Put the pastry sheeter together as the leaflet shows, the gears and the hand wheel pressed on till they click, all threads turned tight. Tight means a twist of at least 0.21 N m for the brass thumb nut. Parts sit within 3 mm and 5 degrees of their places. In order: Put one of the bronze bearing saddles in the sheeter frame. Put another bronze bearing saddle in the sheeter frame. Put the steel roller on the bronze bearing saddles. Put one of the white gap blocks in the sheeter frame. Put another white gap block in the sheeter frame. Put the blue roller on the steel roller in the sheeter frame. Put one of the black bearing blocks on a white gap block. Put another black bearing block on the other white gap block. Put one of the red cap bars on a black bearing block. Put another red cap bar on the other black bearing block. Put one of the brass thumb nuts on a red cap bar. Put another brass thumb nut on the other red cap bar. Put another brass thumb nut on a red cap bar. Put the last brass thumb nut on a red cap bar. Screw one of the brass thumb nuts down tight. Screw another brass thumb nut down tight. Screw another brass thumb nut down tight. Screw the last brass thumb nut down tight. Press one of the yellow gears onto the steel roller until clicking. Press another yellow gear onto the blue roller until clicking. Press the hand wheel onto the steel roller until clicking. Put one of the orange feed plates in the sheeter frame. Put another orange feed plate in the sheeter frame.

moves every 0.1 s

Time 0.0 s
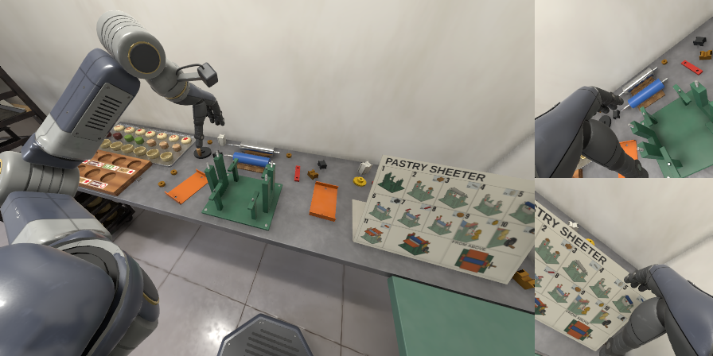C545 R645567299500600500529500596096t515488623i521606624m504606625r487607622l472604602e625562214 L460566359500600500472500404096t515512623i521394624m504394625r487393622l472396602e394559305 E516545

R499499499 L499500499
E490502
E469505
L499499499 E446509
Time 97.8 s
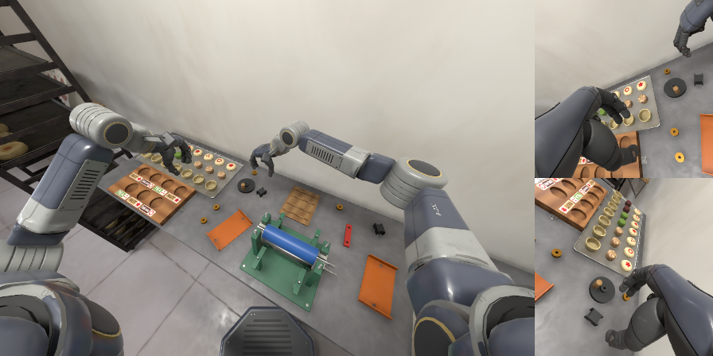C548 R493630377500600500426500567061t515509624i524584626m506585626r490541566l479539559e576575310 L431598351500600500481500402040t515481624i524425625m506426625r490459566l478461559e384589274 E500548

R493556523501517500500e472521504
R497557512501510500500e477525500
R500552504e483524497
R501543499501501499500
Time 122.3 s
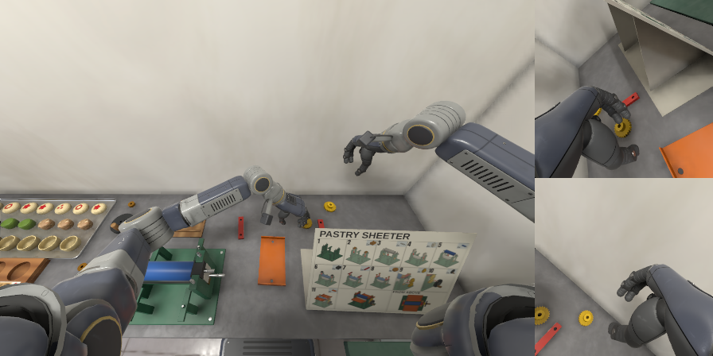C548 R566598349500600500483500599041t515519625i524574626m506575626r490540566l479539559e621558264 L523646327500600499400500504040t515481624i524426626m506425625r490460566l478461560e426604300 E500548

L548525529
L547525528
L545524527
L540522523
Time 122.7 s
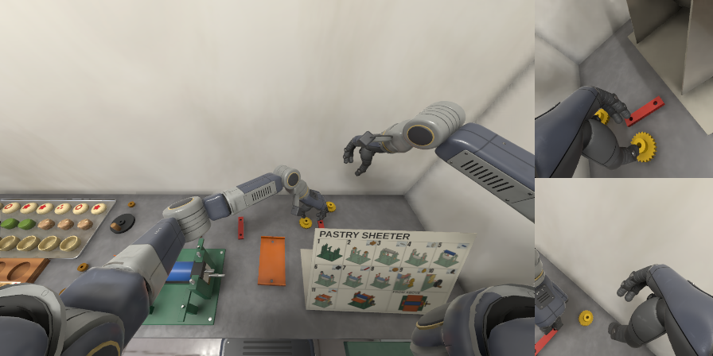C548 R566598349500600500483500599041t515519625i524574626m506575626r490540566l479539559e621558264 L544657339500600498400500503040t515481624i524426626m506425625r490460566l478461560e451601305 E500548

L535519517
L524514503
L512507483e504502497
L502503473
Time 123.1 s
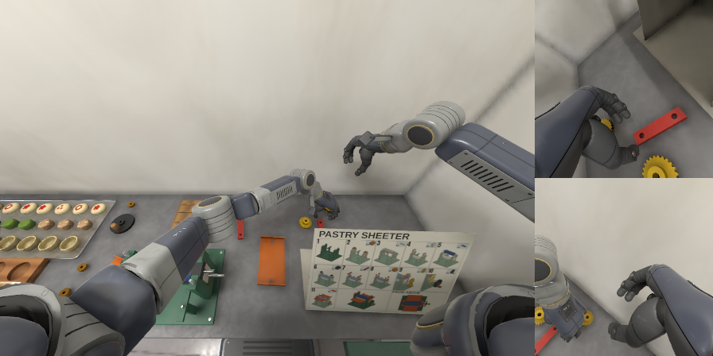C548 R565598349500600500483500599041t515519625i524574626m506575626r490540566l479539559e620558264 L555663340500600499400500503040t515481624i524426626m506425625r490460566l478461560e464598304 E500548

L498501473
L498500481
L499500491
hold
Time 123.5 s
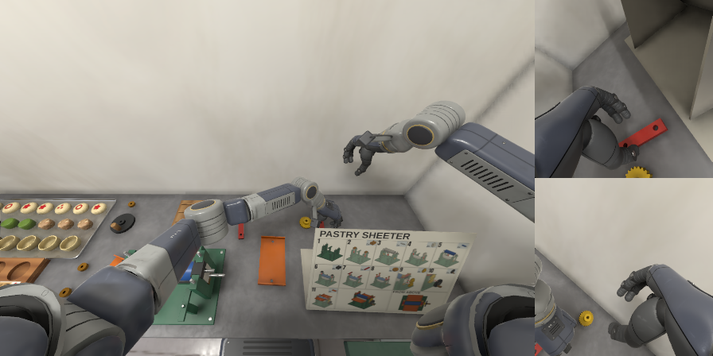C548 R565598349500600500483500599041t515519625i524574626m506575626r490540566l479539559e621558264 L556663332500600499400500503040t515481624i524426626m506425625r490460566l478461560e460601303 E500548

hold
hold
hold
hold
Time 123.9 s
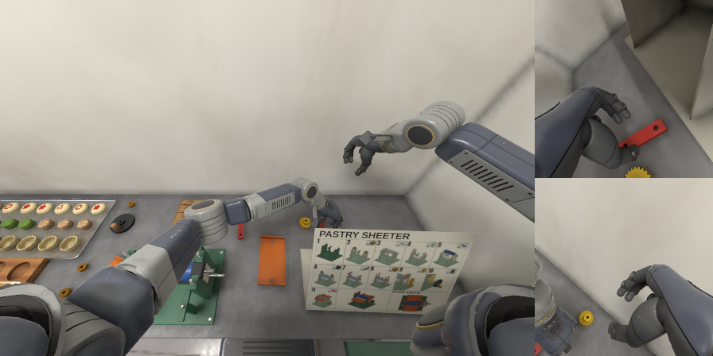C548 R565598349500600500483500599041t515519625i524574626m506575626r490540566l479539559e621558264 L555663332500600499400500503040t515481624i524426626m506425625r490460566l478461560e460601303 E500548

L498499499
hold
L498499499
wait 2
L499507499501500500500i500501500
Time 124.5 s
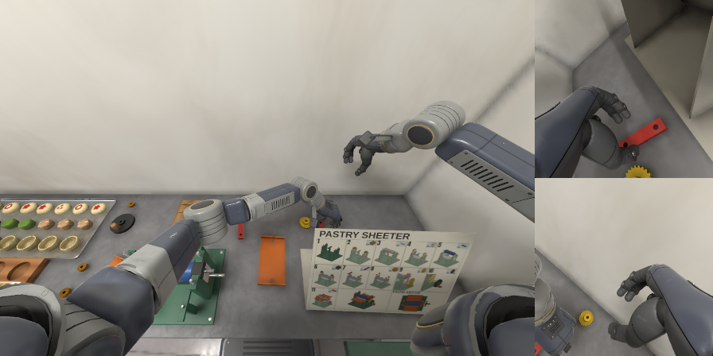C548 R565598349500600500483500599041t515519625i524574626m506575626r490540566l479539559e621558264 L555663332500600499400500503040t515481624i524426626m506425625r490460566l478461560e460601303 E500548

L499515499t501494499i500504499m500502499l501500499
L499520499t500499500i500501500m501501500l501500500
L499520499t501492499i500504500m500503500r500500499l500500499
L500517498t500502500i500499500m500500501r500500501l500500501
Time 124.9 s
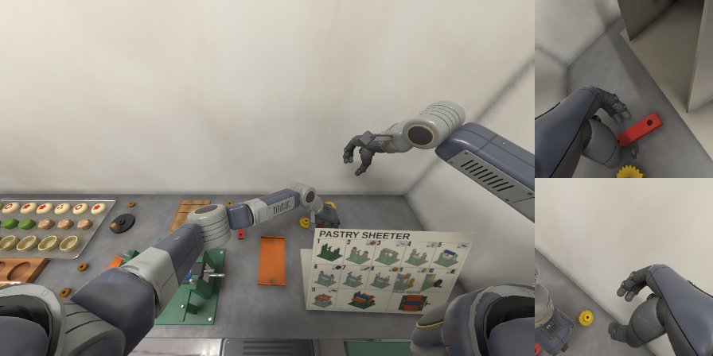C548 R565598349500600500483500599041t515519625i524574626m506575626r490540566l479539559e621558264 L555671333500600500400500503035t515478624i524428625m506427625r490460566l479461559e462604301 E500548

L499514499501499500500i500499500
L499507499r500500501
L498502499
Li500498500l500500499
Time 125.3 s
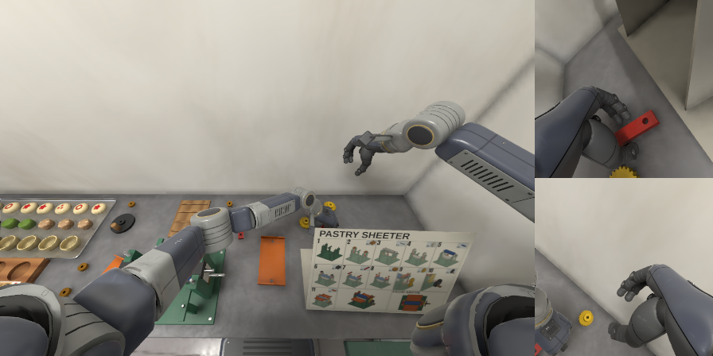C548 R566598349500600500483500599041t515519625i524574626m506575626r490540566l479539559e621558264 L556674333500600501400500503036t515479624i523428625m506427625r490460567l478461560e463605300 E500548

Li500497500
Lt500498501i500503500m500504500
Lt500490500i500510500m500512500
hold
Lt499488500i500511500m500512500
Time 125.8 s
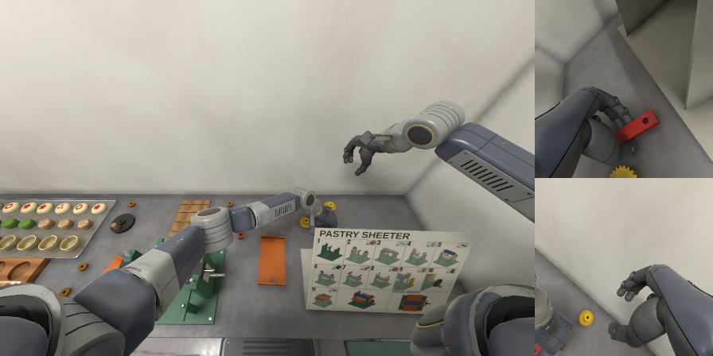C548 R566598349500600500483500599041t515519625i524574626m506575626r490540566l479539559e621558265 L555674333500600501400500502021t515474624i524437625m506437625r490460566l478461559e464605300 E500548

Lt500488500i500504500m500505500
Lt500499500m501500500
Lt500489496i499503498m500504497r500500498
Lt501479492i498509497m499510495r500500497l501500497
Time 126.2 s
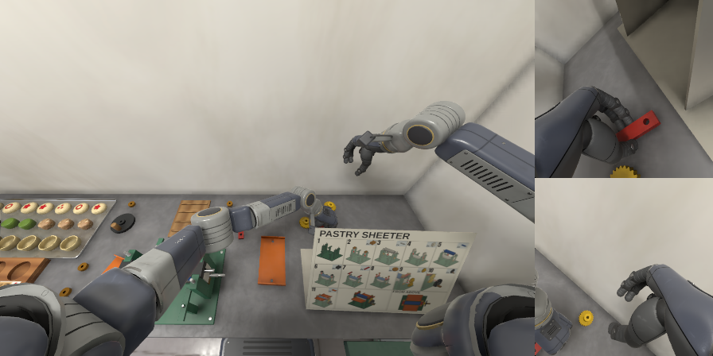C548 R566598349500600500483500599041t515519625i524574626m506575626r490540566l479539559e621558265 L555674333499600501400499503018t515473625i523439625m506439625r490460566l478461559e464605300 E500548

L498501499t503470488i498512495m499514493
L499492500t503472490m499513494r500500497
L499483503i498513495m500514494r500500497l501499497
L499483513e504488507
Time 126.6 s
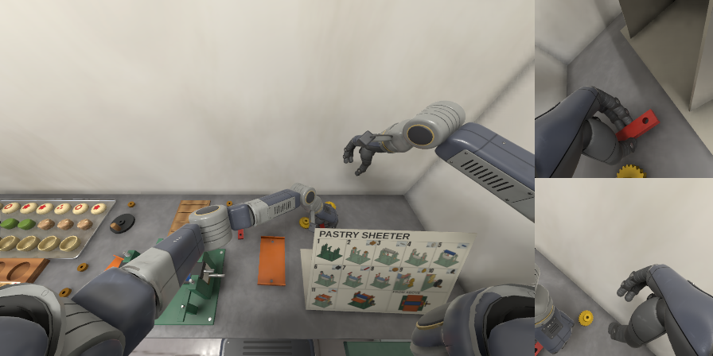C548 R565598349500600500483500599041t515519625i524574626m506575626r490540566l479539559e621558264 L555670334500600501400500503016t516471624i523439625m507440625r490460562l479460555e462604301 E500548

L498488523500500499500r500500497
L497488528r500500497l500500498
L494484525499501498500
L490473514499501497500i499513496r500499497l500500498
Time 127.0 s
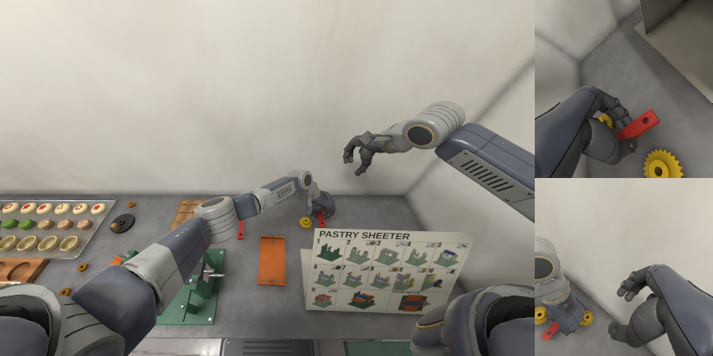C548 R565598349500600500483500599041t515519625i524574626m506575626r490540566l479539559e621558264 L554665345502600500400502503016t516471624i523439625m507440625r490460559l479460553e467598303 E500548

L485461503498500496500
L479451495498500495500e461497511
L474446490498500495500r500499499l500499499e457496510
L468447483498500496500e455497506
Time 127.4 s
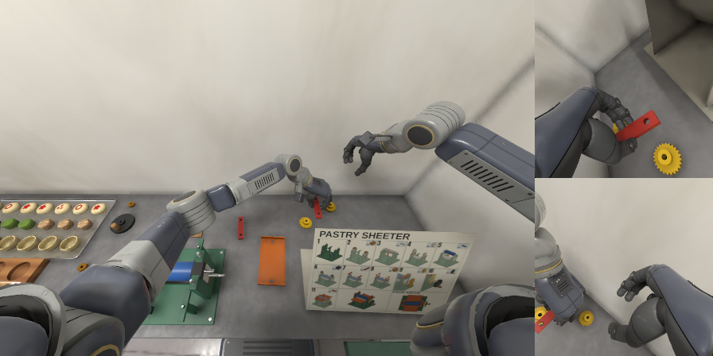C548 R565598349500600500483500599041t515519625i524574626m506575626r490540566l479539559e621558264 L545643343509600497400509503016t516471624i524440625m508440625r490459557l479459552e451597307 E500548

L464451476498501498500e454499501
L460457469t502472489r499499499l500499499e455500497
L457462465499500501500e456500493
L455468461500500502500e458500490
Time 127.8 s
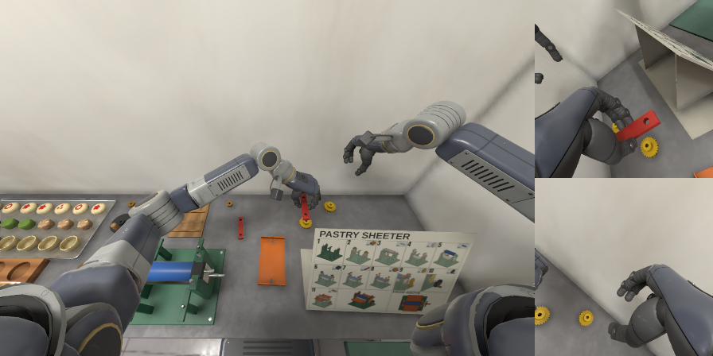C548 R566598349500600500483500599041t515519625i524574626m506575626r490540566l479539559e621558264 L527625330510599497401510503016t516471624i524440625m508440625r490458556l478458551e431597306 E500548

L455474458500500503500e460501487
L456480456501499504500e463501485
L458484455501499505500
L463487459501499505500
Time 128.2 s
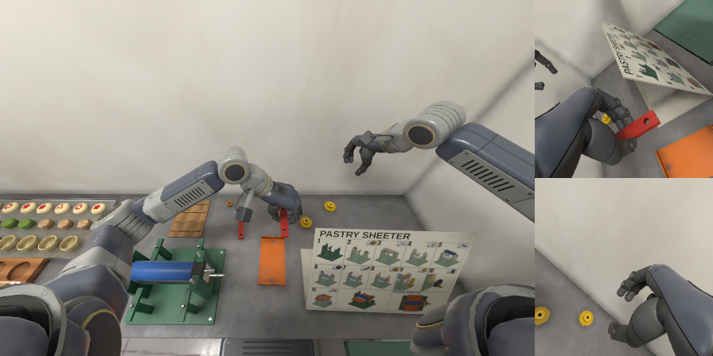C548 R566598349500600500483500599041t515519625i524574626m506575626r490540566l479539559e621558264 L509617312504600499400504502016t516471624i524440625m508440625r490458556l478458551e414598300 E500548

L469490465501499504500
L476493473500499503500
L482495480500499502500
L490497489
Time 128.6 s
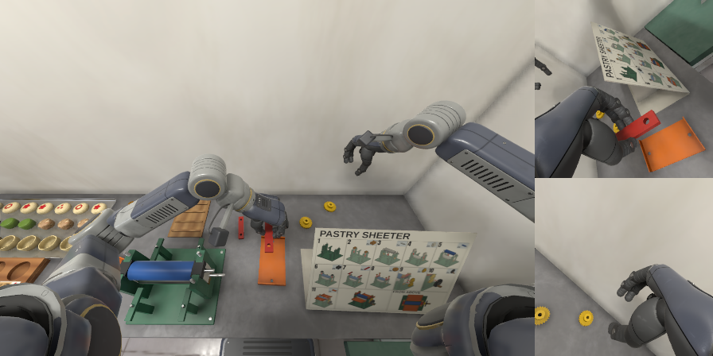C548 R566598349500600500483500599041t515519625i524574626m506575626r490540566l479539559e621558264 L500614303501600501400501500016t516471624i524440625m508440625r490458556l478458551e406598294 E500548

L497499496499500501500t503473490r500499500
hold
hold
hold
hold
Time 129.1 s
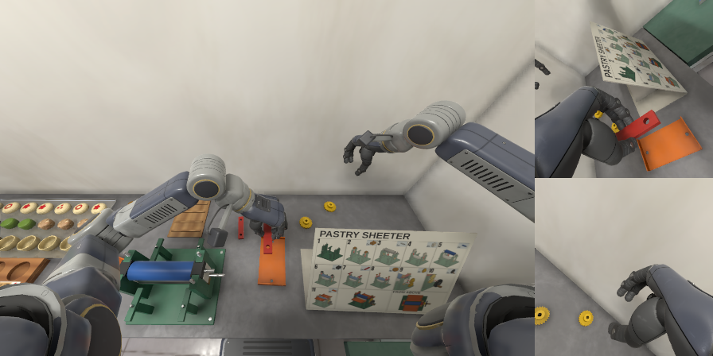C548 R566598349500600500483500599041t515519625i524574626m506575626r490540566l479539559e621558264 L499614302500600500400500500016t516471624i524440625m508440625r490457556l478458551e405598294 E500548

hold
L500500498
hold
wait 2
B499503500
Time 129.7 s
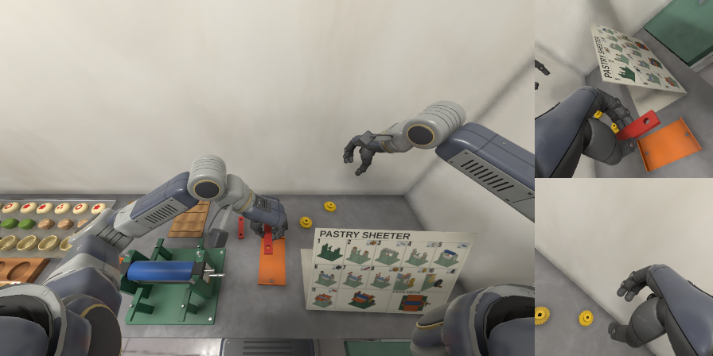C548 R566598349500600500483500599041t515519625i524574626m506575626r490540566l479539559e621558264 L499614302500600500400500500016t516471624i524440625m508440625r490457556l478458551e405598294 E500548

B495512500
B490526500
B486539500
B483548500
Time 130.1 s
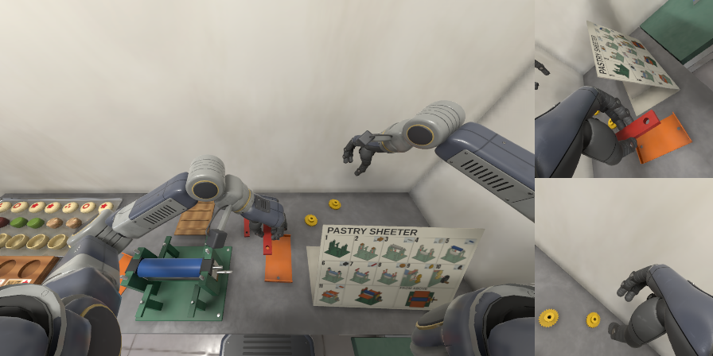C548 R564598349499600499483500599041t515519625i524574626m506575626r490540566l479539559e618558264 L498614301499600500400499500016t516471624i524440625m508440625r490457556l478458551e402598293 E500548

L494499498 B480554500
B479556500
Lt504473490m498515493 B479555500
B481550500
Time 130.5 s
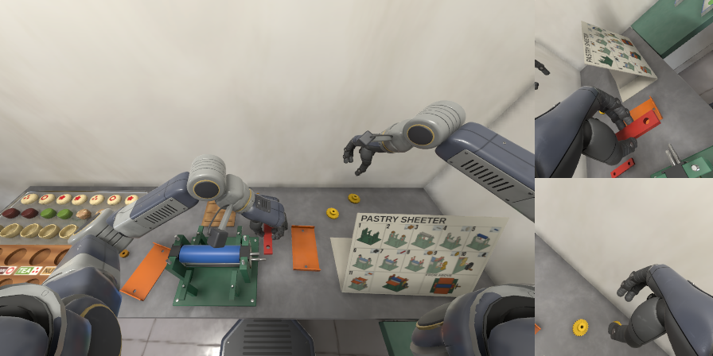C548 R566597349500600500483500599041t515519625i524574626m506575626r490540566l479539559e619558263 L499614302500600500400500500016t516471624i524440625m508440625r490457556l478458551e404598293 E500548

B484542500
B488531500
B493519500
hold
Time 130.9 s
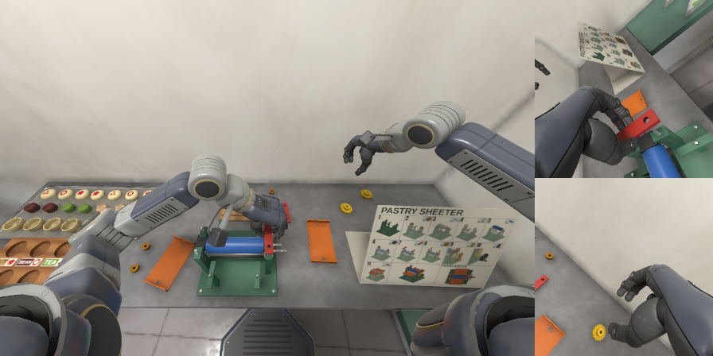C548 R566597350500600500483500599041t515519625i524574626m506575626r490540566l479539559e623558265 L500614302501600500400501500016t517471624i524439625m507440625r490457556l478458551e408598295 E500548

hold
hold
hold
hold
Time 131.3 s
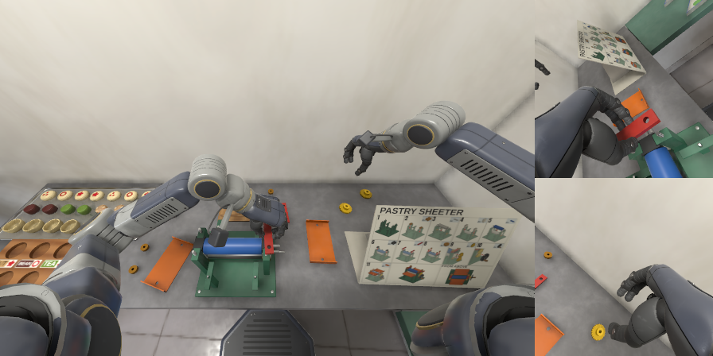C548 R566598349499600499483501599041t515519625i524574626m506575626r490540566l479539559e620558264 L499614302500600500400500500016t517471624i524439625m507440625r490457556l478458551e404598294 E500548

hold
hold
hold
hold
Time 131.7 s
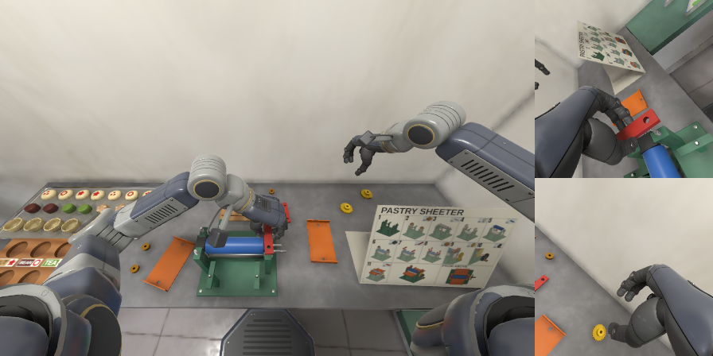C548 R566597349500600500483500599041t515519625i524574626m506575626r490540566l479539559e622558264 L499614302500600500400500500016t517471624i524439625m507440625r490457556l478458551e406598294 E500548

hold
L499508502500501500500
L498516505501502500500
L498520504t501473490m498513494
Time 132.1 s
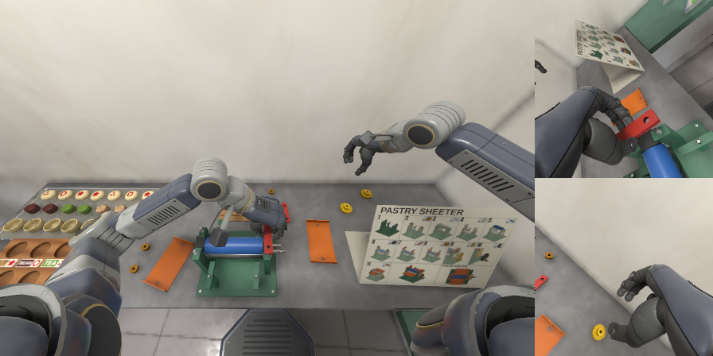C548 R566598349500600500483500599041t515519625i524574626m506575626r490540566l479539559e621558264 L499617303500600501400500502016t517471624i524439625m507440625r490457556l478458551e405600292 E500548

L499518502
L499511500
L499503499500500499500
hold
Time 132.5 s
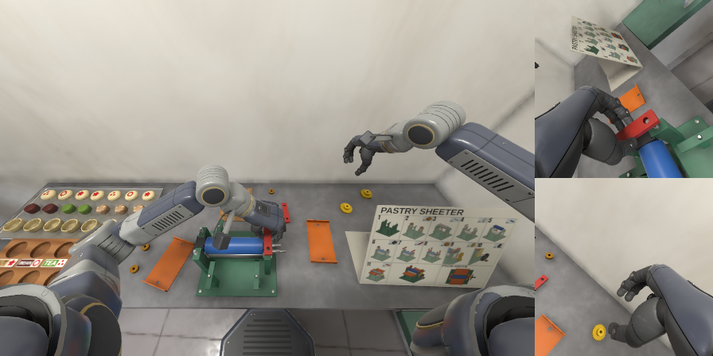C548 R566598349500600500483500599041t515519625i524574626m506575626r490540566l479539559e621558264 L499623304501600501400501502016t516471624i524439625m506440625r490457556l478458551e405604289 E500548

hold
L499500499500503500500
L499502498500505500500
L499503498
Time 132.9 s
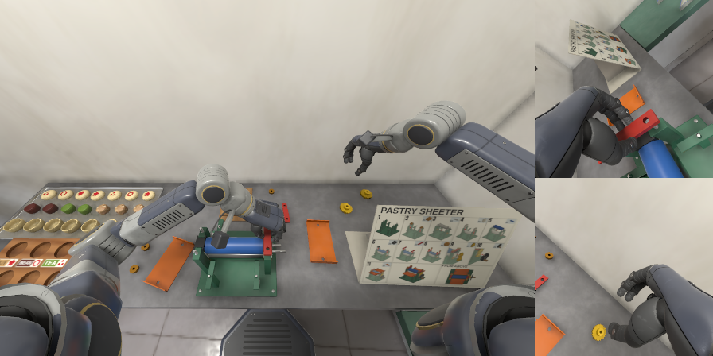C548 R566598349500600500483500599041t515519625i524574626m506575626r490540566l479539559e621558264 L499623304501600501400501505016t516471624i524439625m506440625r490457556l478458551e405604289 E500548

L499504498
L499505499
L499504499
L499502499
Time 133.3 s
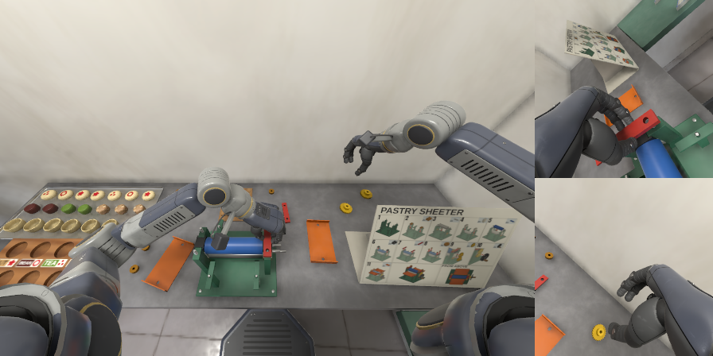C548 R566598349500600500483500599041t515519625i524574626m506575626r490540566l479539559e621558264 L499625304501600500400501507016t516471624i524439625m506440625r490457556l478458551e405605288 E500548

hold
L499500499
hold
L499500499
L499504499
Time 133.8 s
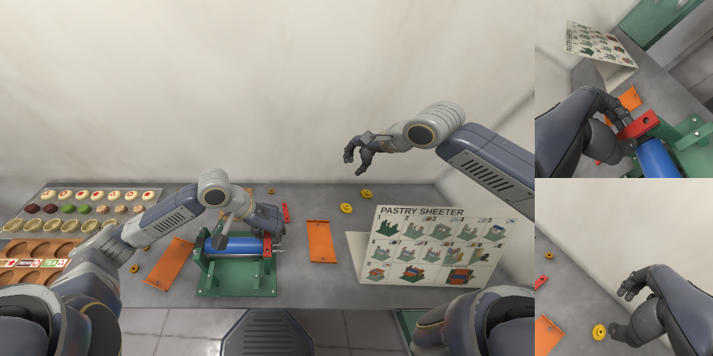C548 R566598349500600500483500599041t515519625i524574626m506575626r490540566l479539559e621558264 L499626304501600501400501507016t516471624i524439625m506440625r490457556l478458551e405605288 E500548

L499509499
L500511499
L500510499
L499506499
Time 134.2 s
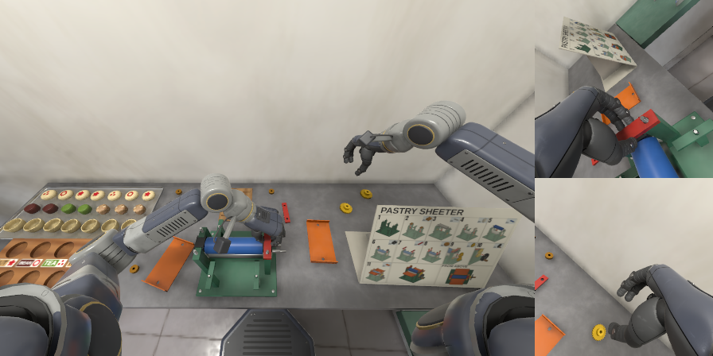C548 R566598349500600500483500599041t515519625i524574626m506575626r490540566l479539559e621558264 L499630304501600500400501507016t516471624i524439625m506440625r490457556l478458551e405607285 E500548

hold
Lt501473490
hold
Lt500479493i498510496m500510495
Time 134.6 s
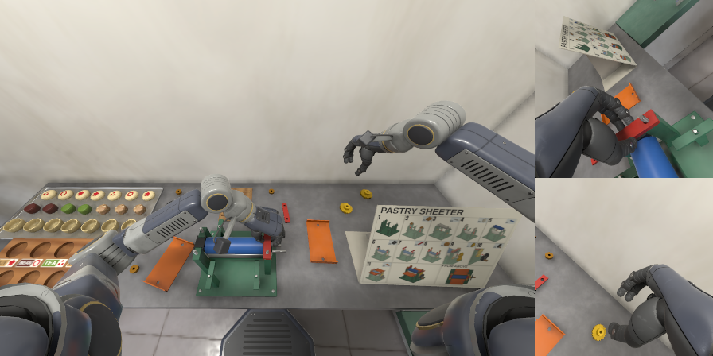C548 R566598349500600500483500599041t515519625i524574626m506575626r490540566l479539559e621558264 L499631304501600500400501507016t516471624i524439625m506440625r490457556l478458551e404608285 E500548

Lt500493499i499503499m500504499
Lt501501500i500499500m500499500
Lt501502500i500498500m500498500
Lt501503500i500497500m500497500
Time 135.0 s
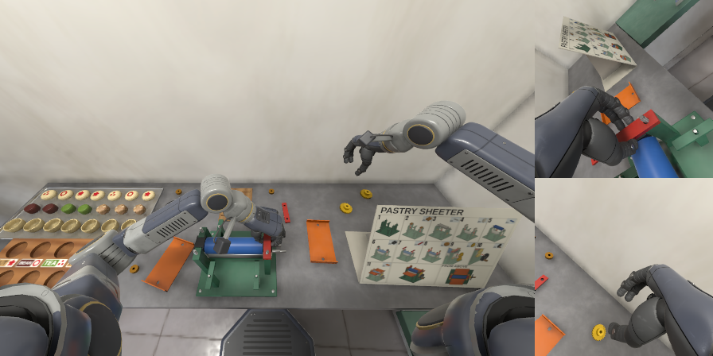C548 R566598349500600500483500599041t515519625i524574626m506575626r490540566l479539559e621558264 L499631304501600500400501507020t516473625i524438625m506439626r490457556l478458551e404608285 E500548

Lt500503500i500496500m500496500
Lt499508500i500490500m500489500r500502503l500502504
Lt499506500r500502506l500501503
Lt499504500r500501504l501502506
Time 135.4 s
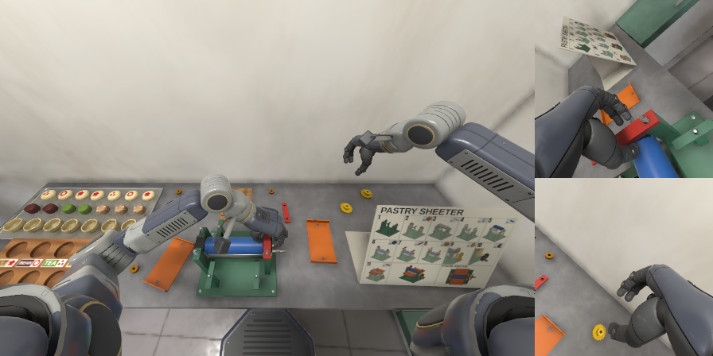C548 R566598349500600500483500599041t515519625i524574626m506575626r490540566l479539559e621558264 L499631304501600500400501507037t516480625i524428625m506428626r490459560l478460554e404607285 E500548

Lt499500500r500500502
Li500499500r500500502l500500503
Ll500500502
Lr500500502l500500502
Lr500500502l501501502
Lr500500502
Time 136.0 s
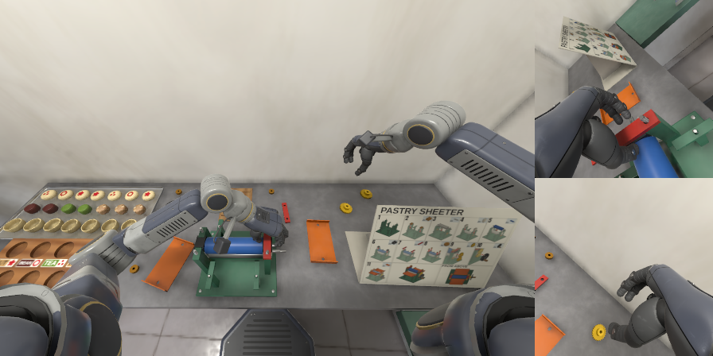C548 R566598349500600500483500599041t515519625i524574626m506575626r490540566l479539559e621558264 L499631304501600500400501507037t515480625i524427625m506427626r490459564l479461559e404607285 E500548

Lr500500502
L499498499
L500489500r500501501
L501480502r500501501e501487514
L504476512500499500500e505482521
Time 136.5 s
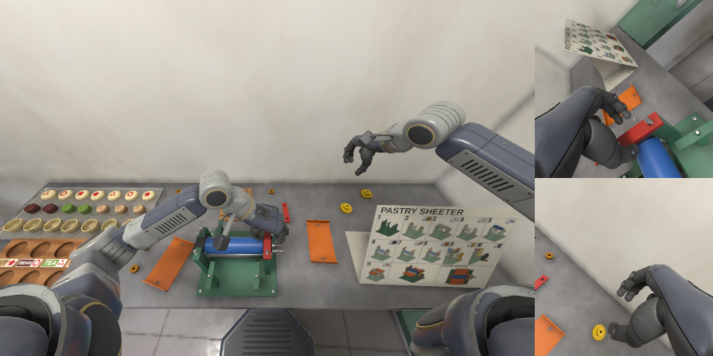C548 R566598349500600500483500599041t515519625i524574626m506575626r490540566l479539559e621558264 L499626304501600501400501507037t515480625i524427625m506427626r490460566l479461559e405605288 E500548

L509477524500498500500e511481525
L515485537500497500500e517483526
L519494547500496500500e521485525
L521499553500495500500e525486524
